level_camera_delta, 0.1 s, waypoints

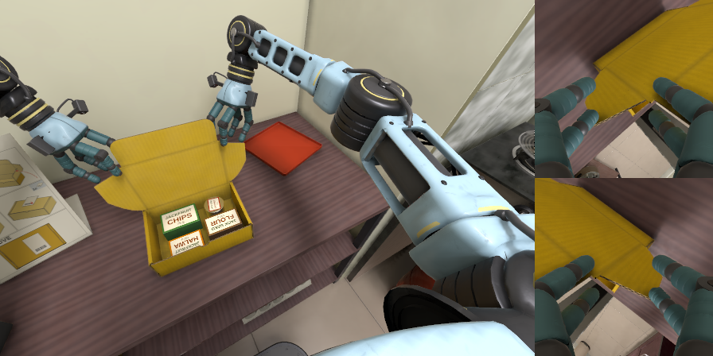R -100 348 463, -27 90 -34, 50 43 75, 53, tips 19 -35 131, 19 34 131, -19 34 131, -19 -34 131. L -348 349 346, 43 90 0, 90 -43 -9, 53, tips 19 35 131, 19 -34 131, -19 -34 131, -19 34 131. Base. Camera 573, 0 74 67, 100 0 0

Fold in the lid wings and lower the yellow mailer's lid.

R484508487499530501500t500500500i500500499m500500500r500500500 L520508503501470498501t500500500i500500500m500500500r500500500 B501500500
